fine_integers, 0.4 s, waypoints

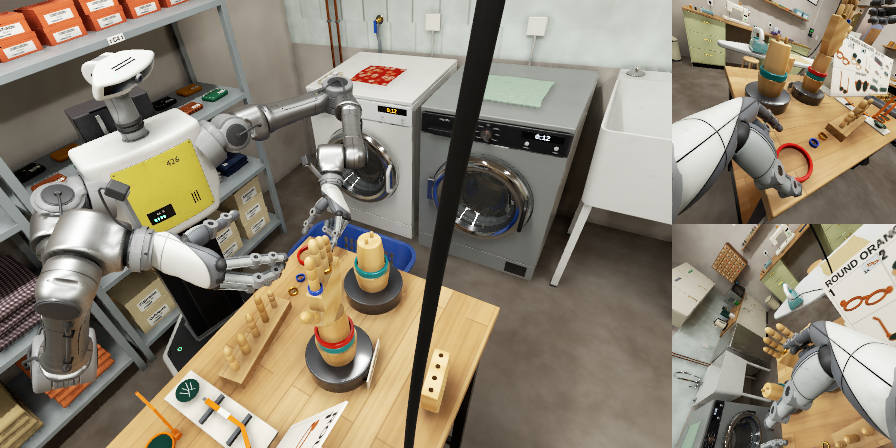R 658 -14 324, -10 95 -28, 95 0 -32, 104, tips 9 -10 133, 25 112 135, 7 113 135, -11 113 131. L 475 216 45, 2 -78 -63, -100 -5 3, 59, tips 10 0 134, 16 -102 136, 7 -47 80, -11 -44 71. Base. Camera 1120 -190 728, -62 45 -65, 67 74 -12
65781,-1396,32432,-15163,-11956,-7734,10370,876,-995,13308,2491,11223,13492,654,11267,13535,-1140,11307,13135,47467,21644,4531,17411,-16327,8033,5889,1021,50,13414,1585,-10222,13568,675,-4697,8026,-1070,-4386,7148,0,0,0

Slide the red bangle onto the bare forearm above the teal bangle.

65784,-1394,32428,-15156,-11957,-7750,10370,877,-993,13308,2491,11221,13493,655,11266,13535,-1140,11305,13136,47481,19846,2133,17411,-16370,8027,5880,985,39,13413,1590,-10243,13566,678,-4738,8054,-1069,-4385,7158,-2,0,1
